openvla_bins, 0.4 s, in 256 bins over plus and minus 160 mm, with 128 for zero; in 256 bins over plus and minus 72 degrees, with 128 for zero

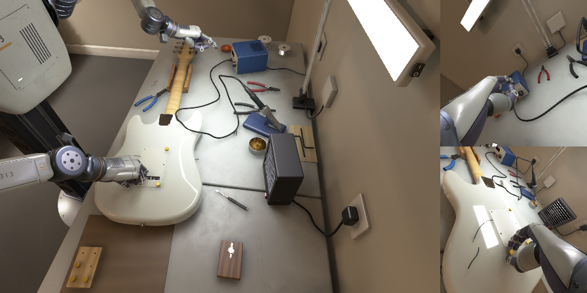R -255 99 725, 1 61 79, 83 -45 34, 17, tips 15 31 125, 24 63 125, 6 63 126, -10 40 66, -22 39 59. L -77 -390 1032, 37 50 79, -90 40 16, 0, tips 33 -78 94, 29 -110 121, 5 -40 64, -10 -37 59, -22 -37 54. Base. Camera 716, 0 -61 -79

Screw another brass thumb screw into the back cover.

129 129 127 128 117 114 45 128 128 128 128 128 128 128 128 128 128 128 128 128 128 128 128 128 128 128 128 128 0 128 128 128 128 128 128 128 128 128 128 128 128 128 128 128 128 128 128
